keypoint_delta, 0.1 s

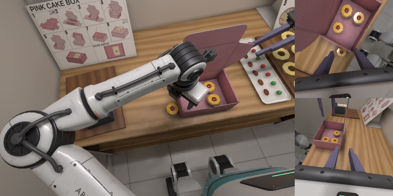R 388 465 398, -81 57 -13, -16 0 99, 35. L 87 499 210, 10 99 10, 72 0 -69, 72. Base. Camera 627, -7 91 40, 100 8 0

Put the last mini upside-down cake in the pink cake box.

R500500500 L490501501490500486513499506 B500500500
